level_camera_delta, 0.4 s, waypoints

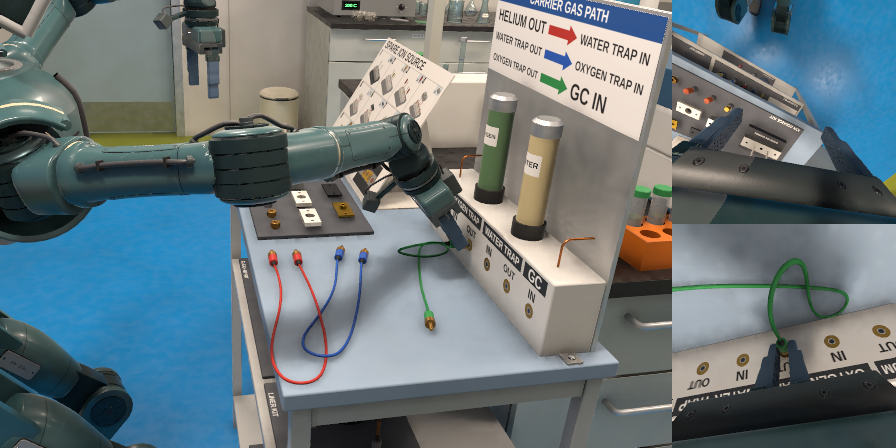R 218 454 979, 56 82 13, -22 -1 98, 13. L -255 321 1376, 1 100 0, -49 0 87, 110. Base. Camera 512, 2 41 91, 100 -5 0

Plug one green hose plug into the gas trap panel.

R521505501501501495487 L504502501500500501500 B500500500
